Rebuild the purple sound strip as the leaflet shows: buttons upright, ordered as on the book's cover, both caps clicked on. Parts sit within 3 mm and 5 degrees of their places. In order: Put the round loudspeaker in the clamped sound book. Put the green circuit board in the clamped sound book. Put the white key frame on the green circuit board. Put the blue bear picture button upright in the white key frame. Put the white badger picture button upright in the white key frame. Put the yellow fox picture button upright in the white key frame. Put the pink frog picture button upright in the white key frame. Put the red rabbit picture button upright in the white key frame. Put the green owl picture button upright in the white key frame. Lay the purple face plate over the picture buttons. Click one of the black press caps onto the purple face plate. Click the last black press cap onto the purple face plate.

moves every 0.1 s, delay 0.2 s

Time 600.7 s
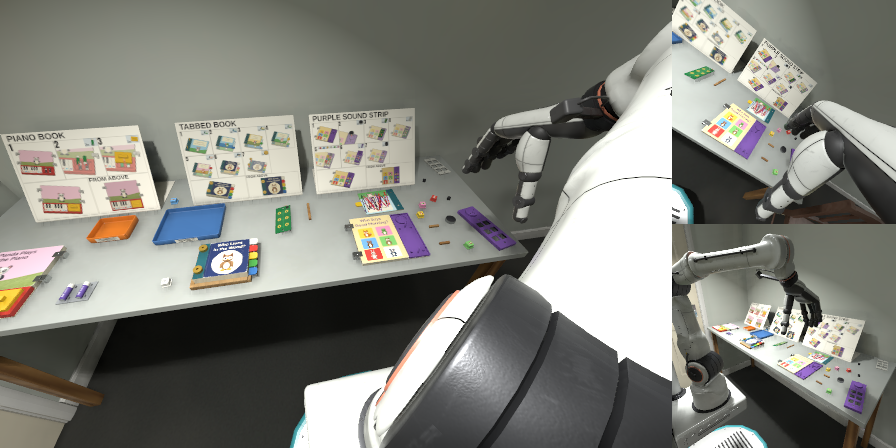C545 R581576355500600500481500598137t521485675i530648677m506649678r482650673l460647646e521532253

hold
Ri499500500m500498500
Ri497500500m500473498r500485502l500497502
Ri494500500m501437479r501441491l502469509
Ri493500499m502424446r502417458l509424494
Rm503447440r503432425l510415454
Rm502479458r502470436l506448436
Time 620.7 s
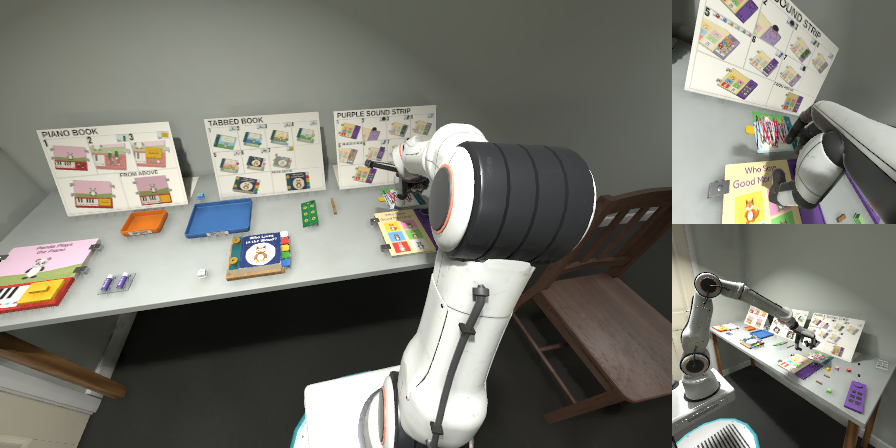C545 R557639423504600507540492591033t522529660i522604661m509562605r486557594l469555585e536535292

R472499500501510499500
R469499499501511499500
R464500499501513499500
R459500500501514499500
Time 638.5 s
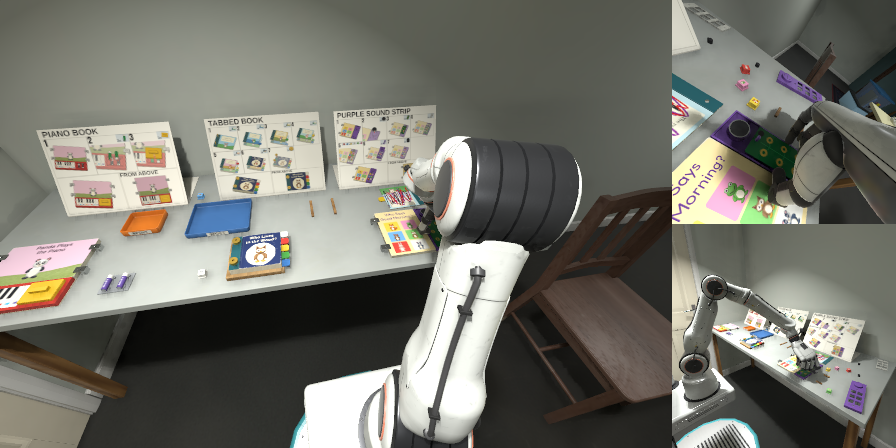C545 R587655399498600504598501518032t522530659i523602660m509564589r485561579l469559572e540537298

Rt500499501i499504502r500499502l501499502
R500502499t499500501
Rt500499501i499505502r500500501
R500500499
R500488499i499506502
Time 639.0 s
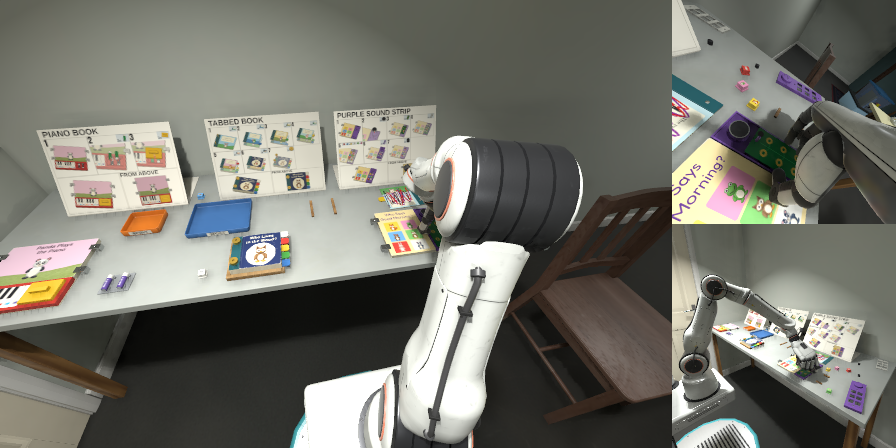C545 R587654399498600504598501518032t521530661i522602662m509563594r486559583l469557576e540537298

R500474499t501499500
R500462499i500500499m500499504r500499503l501500502
R500460499i500497499m500499507l500500504
R500475499i501497499m500500508l500500504
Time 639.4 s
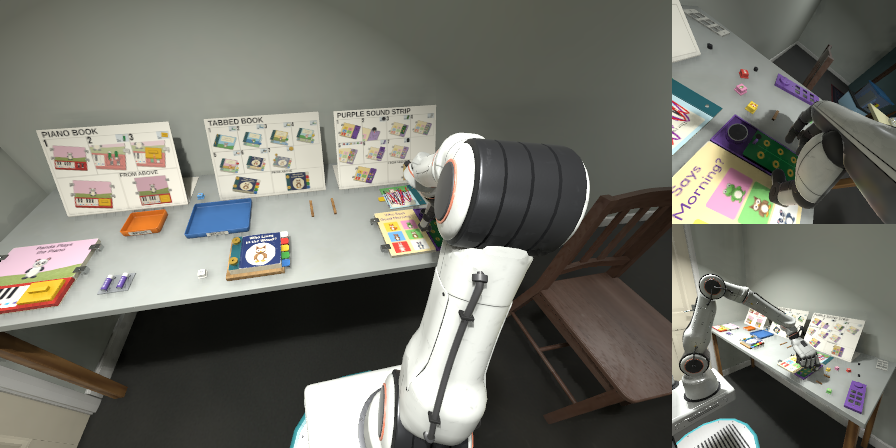C545 R587649399498600504598501518035t522529662i521608664m509563594r486559583l469557576e539536295

R500492499m500500506r500500503l500500504
Rm500500504
Rr500500503l501500502
Rr500500503l501500502
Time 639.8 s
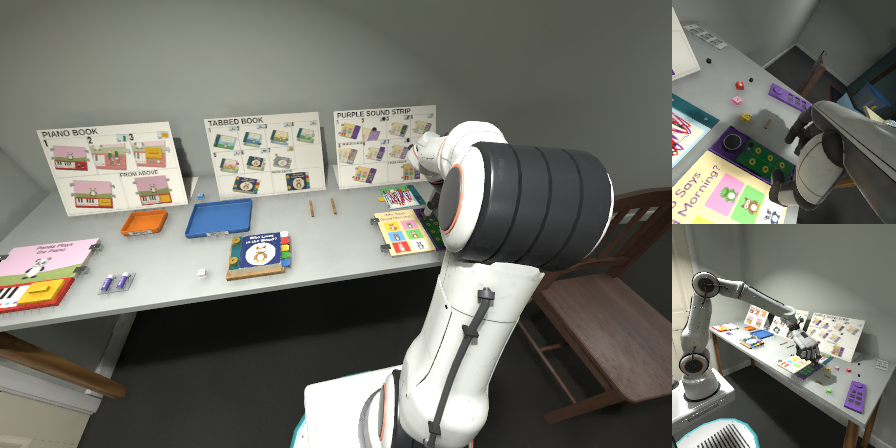C545 R587638398498600504598501518034t522529661i522605663m509562603r486558587l469557580e539535291

Rr500500503l501499502 B503495500
Rr500500503 B508486500
Rr500499502 B514475500
Rr500499502l501499501 B519466500
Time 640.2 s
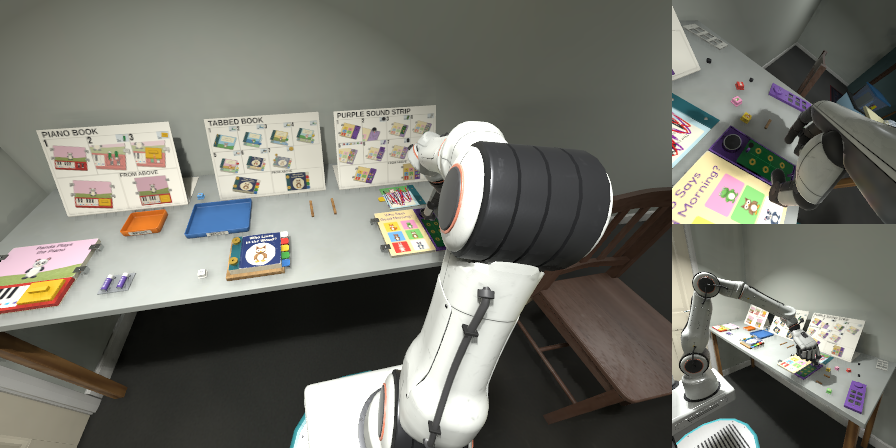C545 R587638399498600504598501518034t522529661i522605663m509562605r486558591l469557583e539535292

B523458500
B527452500
B530447500
B532444501
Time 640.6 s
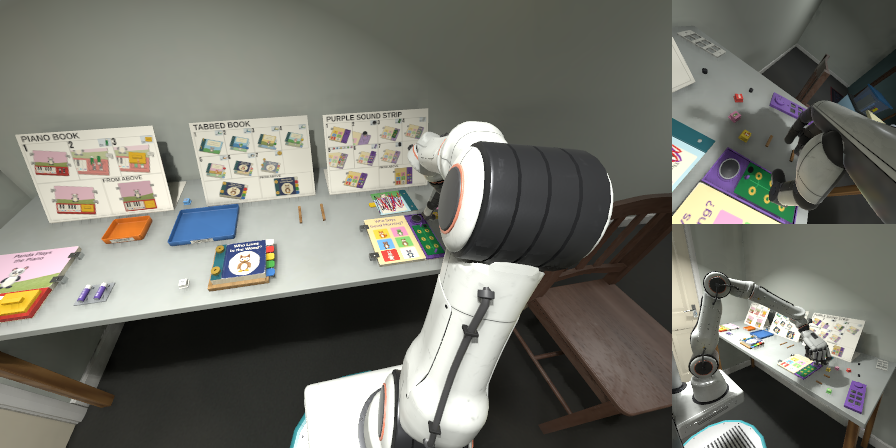C545 R587638399498600504598501518034t522529661i522605663m509562605r486557594l470555585e539535291

B532442501
B532442500
B531445500
B529448500
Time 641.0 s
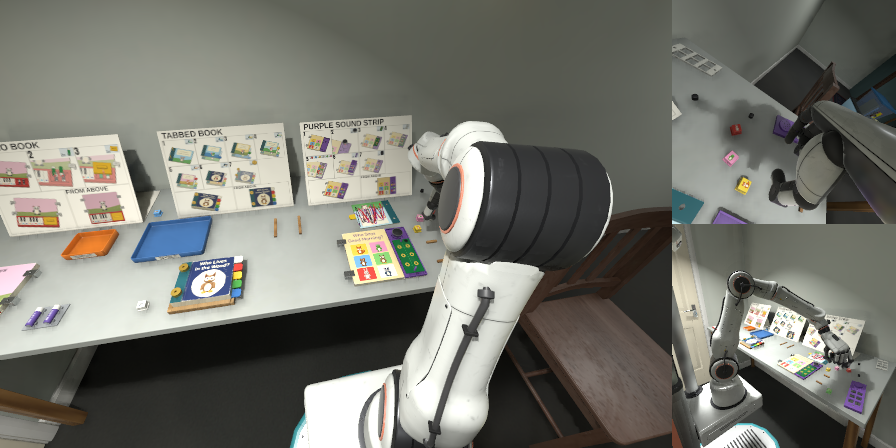C545 R587638399498600504598501518034t522529661i522605663m509562605r486557594l470555585e542535294

B526453500
B522460500
B517469500
B512479500
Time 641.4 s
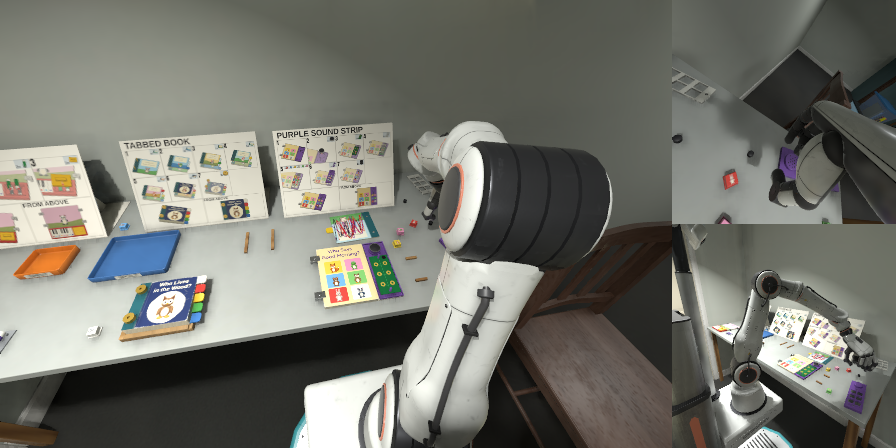C545 R587639398498600504598502518034t522529661i522605663m509562605r486557594l470555585e538535291

B506489500
hold
hold
hold
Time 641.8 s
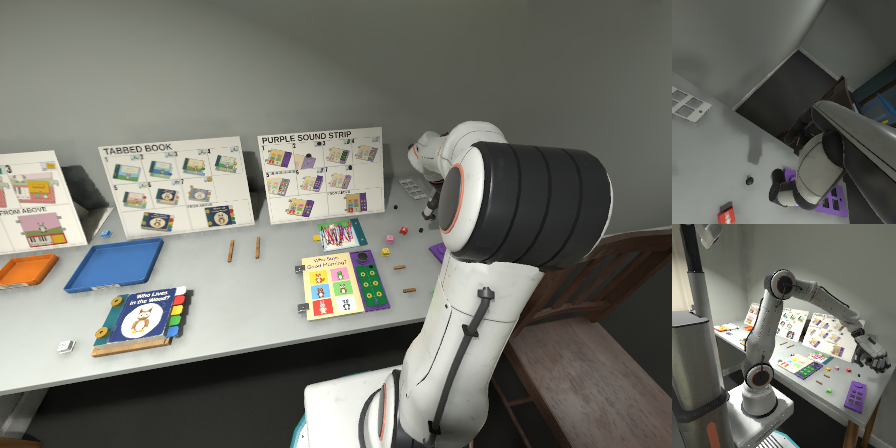C545 R587639398498600504598502518034t522529661i522605663m509562605r486557594l470555585e538535291

hold
R500484505i500499500
R499470513500499500500t500500499i500499499
R497466530500498500500
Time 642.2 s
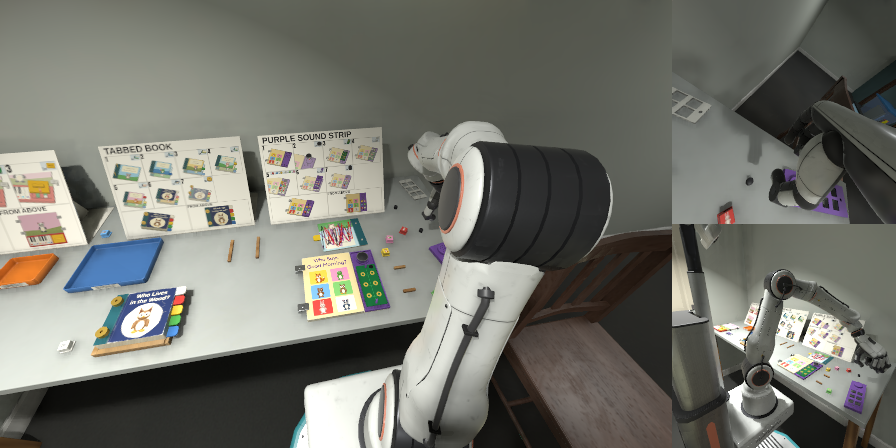C545 R587638398498600504598501518034t522529661i522605663m509562605r486557594l470555585e539535291

R495474544499497500500
R495484553499497500500
R495492554499497499500
R495497552500497499500
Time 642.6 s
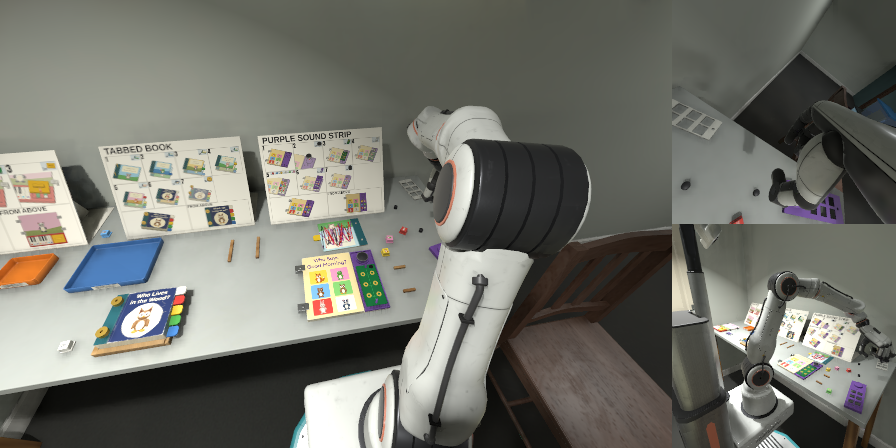C545 R586626410498600504598501520033t522529660i522604662m509562605r486557594l470555585e539537298

R495499549500497499500
R496501546500497500500
R496504543501497500500
R497508540
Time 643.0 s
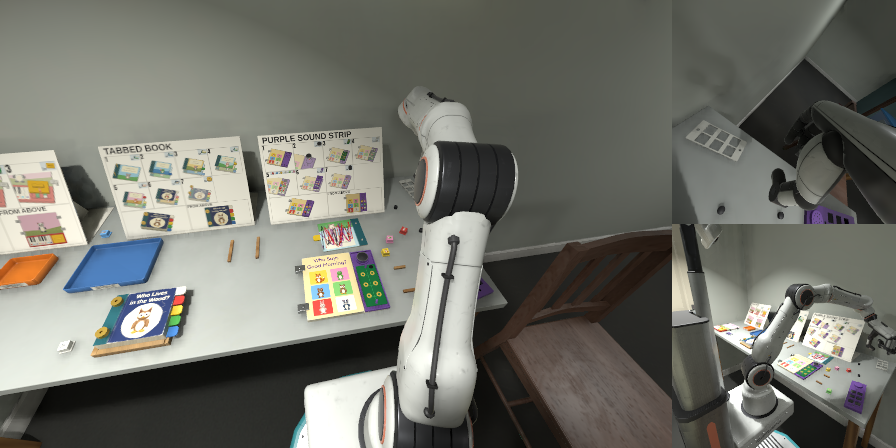C545 R584624433499600501597501524033t522529660i522604662m509562605r486557594l470555585e541548317

R497513538501498499500
R497524537501497499500
R497535534501497500500
R498544526501497500500
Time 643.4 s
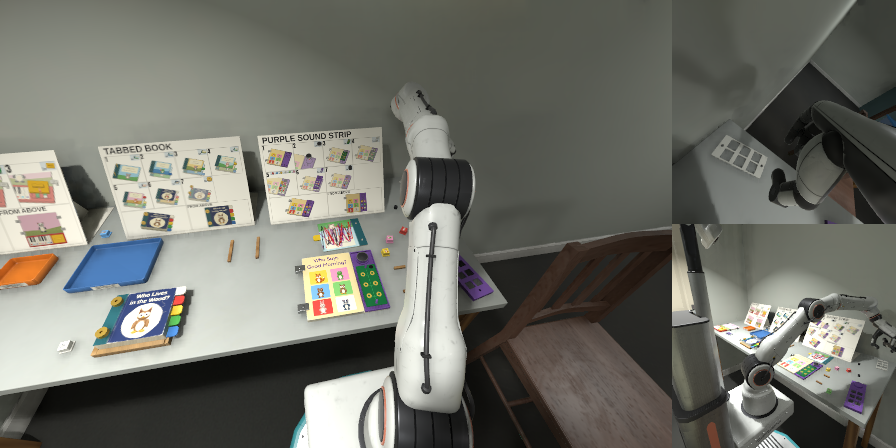C545 R582627449499600500596501527033t522529660i522604662m509562605r486557594l470555585e541563334

R498546517
R499538509501498499500
R500527503
R500512500
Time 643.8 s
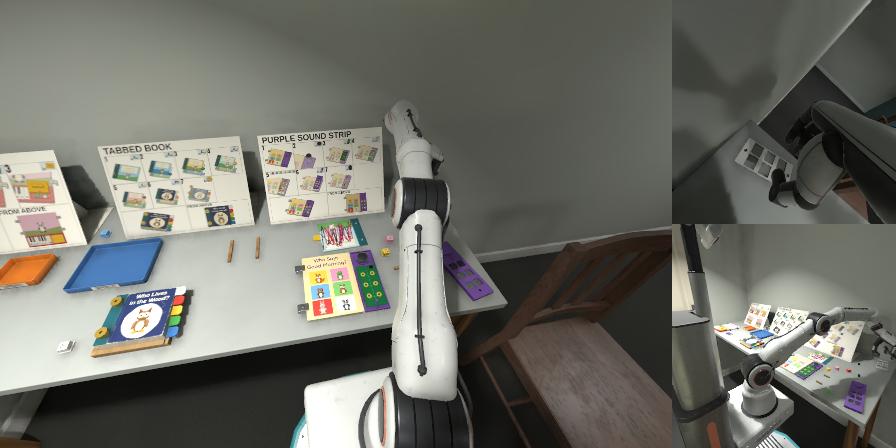C545 R581643461499600499595501531033t522529660i522604662m509562605r486557594l470555585e542580344

hold
R500499499
hold
hold
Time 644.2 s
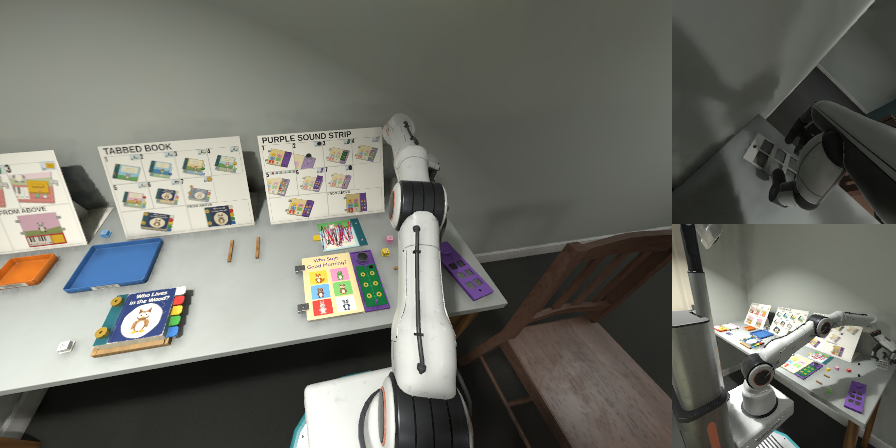C545 R581652463500600499595500532033t522529660i522604662m509562605r486557594l470555585e542581345

R499505497501500500500
R498510495
R498511496
R499508498
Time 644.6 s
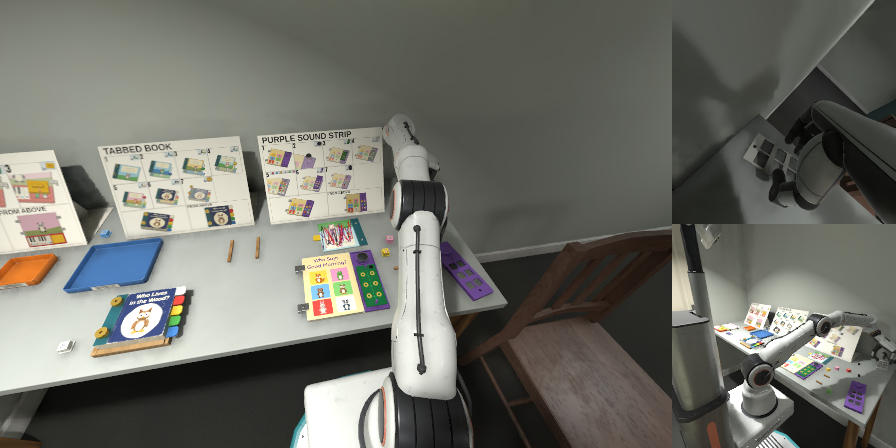C545 R581653463500600500595500532033t522529660i522604662m509562605r486557594l470555585e542580345

R500508498
R500507499
R500508499
Rt501502496i501497495
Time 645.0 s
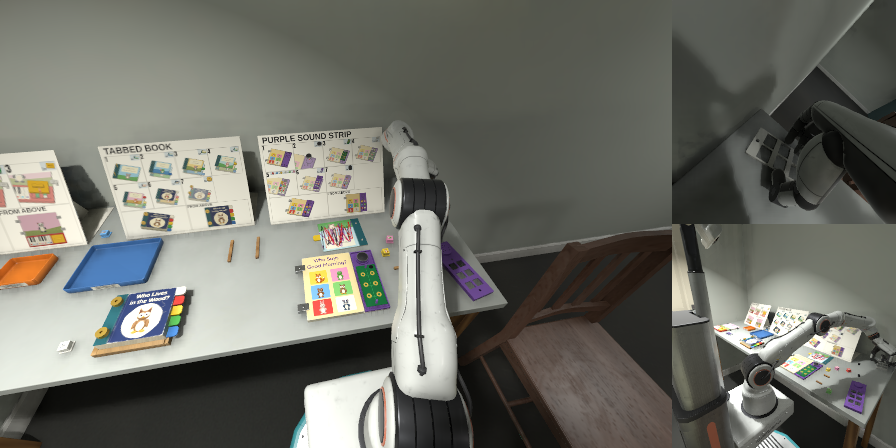C545 R580657462500600501595500532033t522529660i522604662m509562605r486557594l470555585e541579344

Rt502505495i501495495
Ri501499499
Rt500500503i500498502r500500499l500500499
Rt499501503i500496501m500500496r500500496l500500496
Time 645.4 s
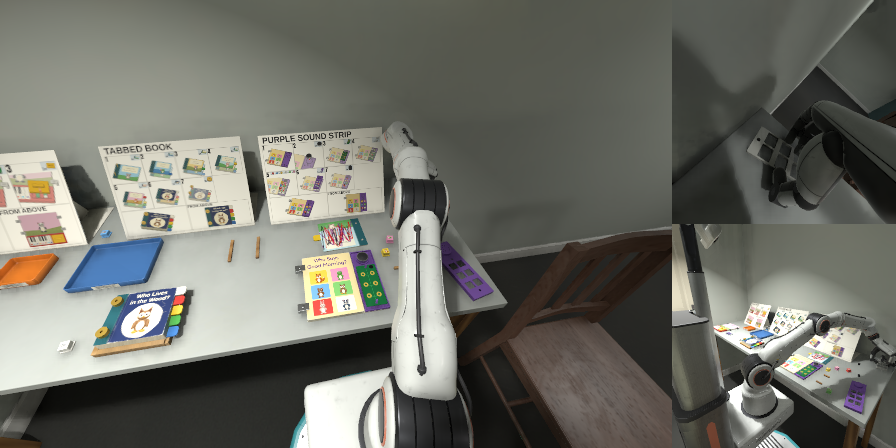C545 R580658462500600500595500532030t522531656i523603657m509562605r486557594l470555585e541580344

Rl501500496
Rt499503501m500500495r500500496l501501496
Rm500500495r500500496l501501496
hold
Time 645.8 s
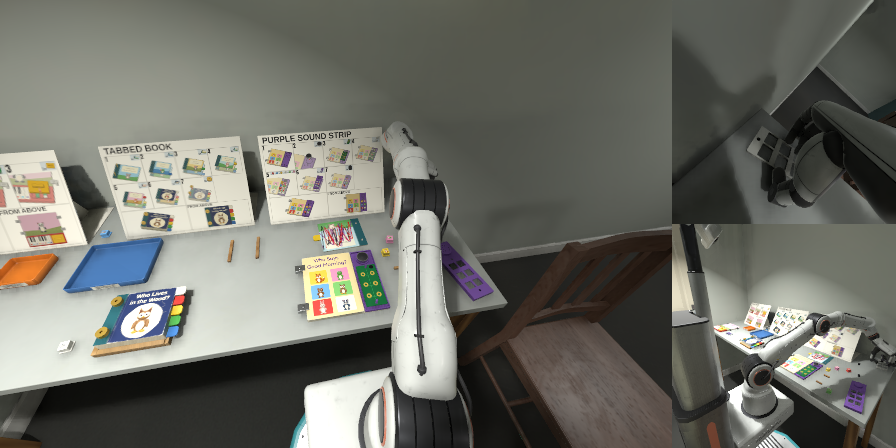C545 R580658463500600501595500532030t523531658i523602659m509562602r486557590l470555582e541579344

Rm500500496r500501496l500501497
Rm500500496r500501496l500501497
Rm500501496
R500502498m500501500r499502500l500501500
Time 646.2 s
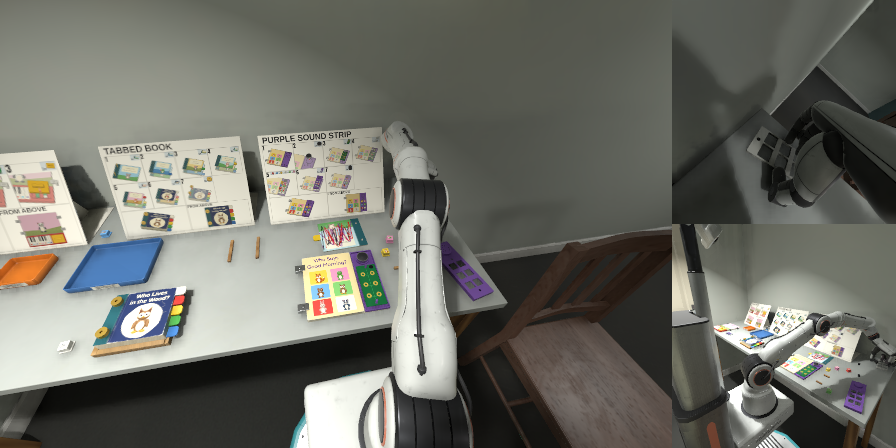C545 R580658462500600501595500532030t523531658i523602659m509562597r486557587l470556578e542580344

R500498498m500500503r499501502l500500502
R500494498500500500500r500500503l501499503
R500491498t500503498i501496498m500500503
R500488499t500503498m500500502
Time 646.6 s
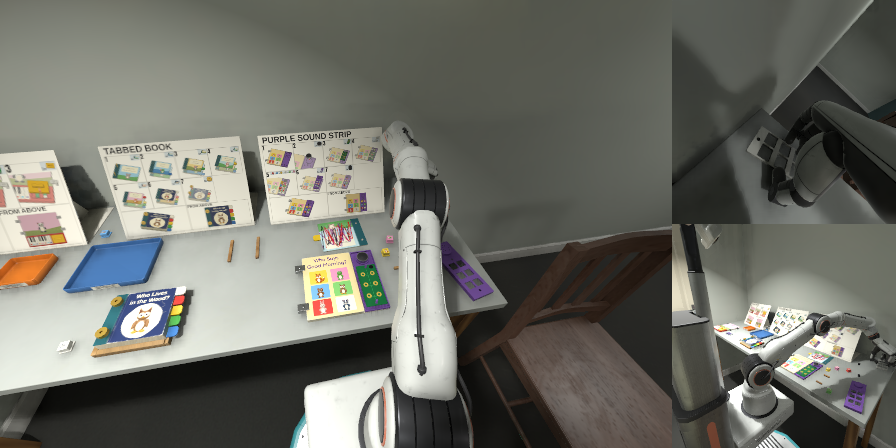C545 R580657462500600500595500532030t522531659i523602659m509563595r486559584l469558576e541579344

R500483499t500504498m500500501
R501473498500501500500t500506498i500496498m500500499
R502462495i501495498r500501499l500501499
R504455489500501500500t501507498i501494498m500500498r499501498
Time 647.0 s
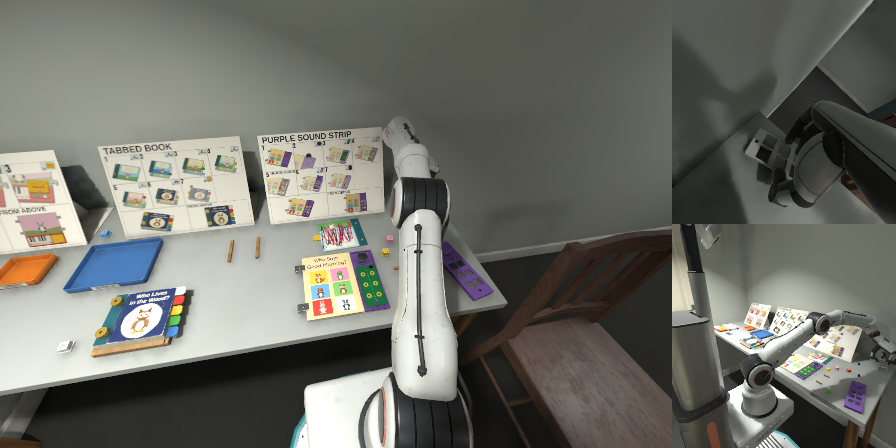C545 R580654462500600500595500532030t522531658i523601658m509562598r486558587l470557578e541578343

R506453482
R509456473499502500500t501508497i501493497m500500498r500501498l500500498
R513462466
R515474460499502500500t501510497i501491497m500501497r500501498
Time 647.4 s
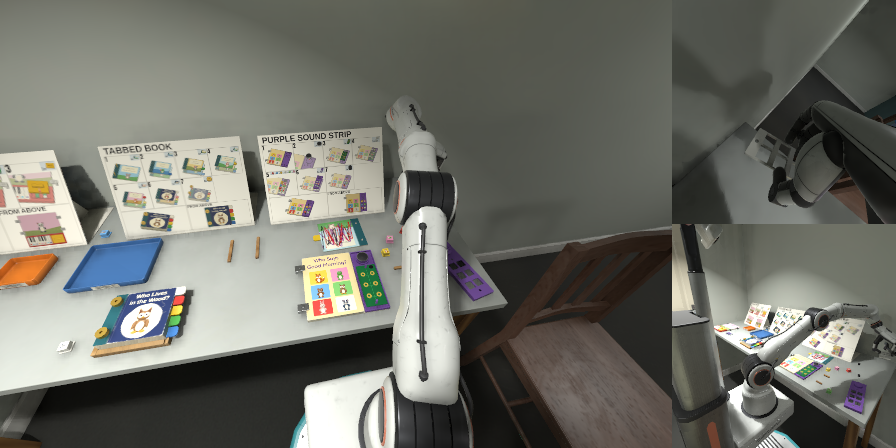C545 R582635458500600501595500531030t522531658i523601658m509562596r486559585l469558577e542571339

R516483456500502500500r500501498l501501498
R516492455500502500500t501511497i501490497m500501498r499501498
R518497453499502500500
R518499451499502500500t501513496i502489496m500500498r500501498l500501499
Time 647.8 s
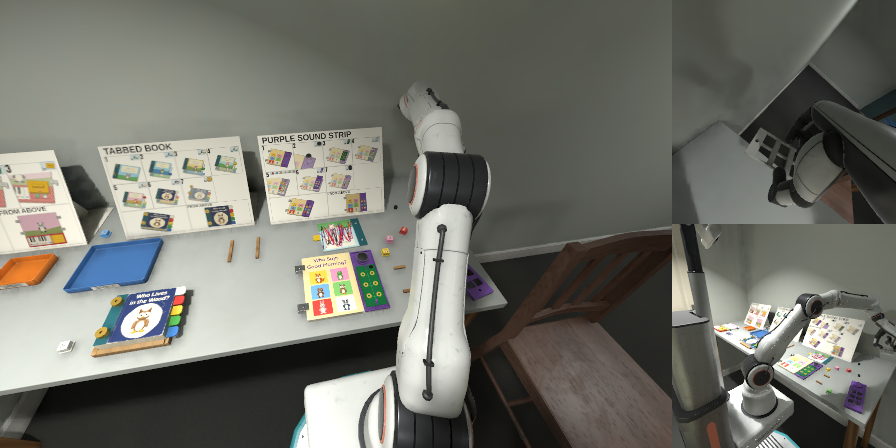C545 R587624444500600501596500528030t522531657i523602657m509563593r486560583l469558576e543554324

R519499449499503500500
R518499449
R518499450499502500500m500501498r499500498l500500499
R519498450499503500500
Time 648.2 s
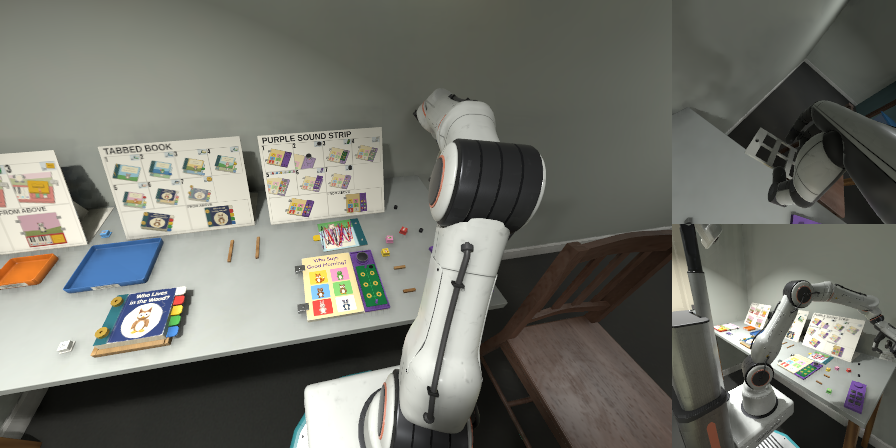C545 R596623421500600502597500525030t523531657i523602657m509563591r486561581l469559573e543542307

R519498449499503500500
R518499450499502500500
R518500450498502500500
R519502449498502500500
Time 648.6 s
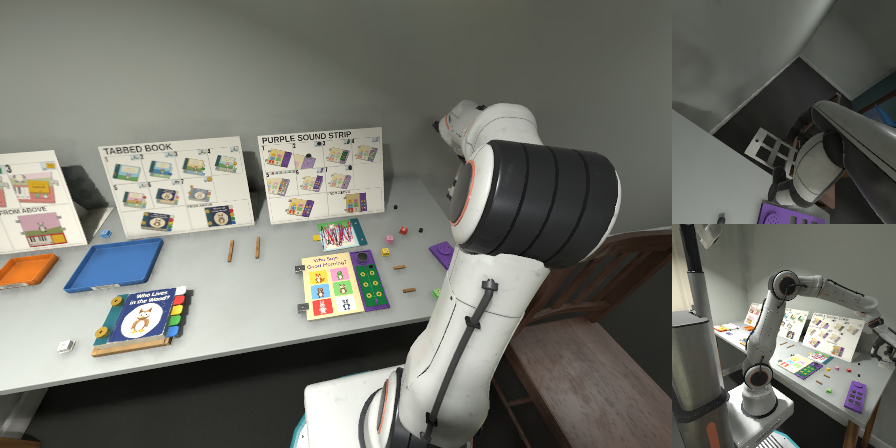C545 R604623400500600502598500522031t523531657i523602657m509564589r485561580l468559572e542535291

R519505450499502500500
R518512452499502499500
R516520456499502499500
R511529468499502500500
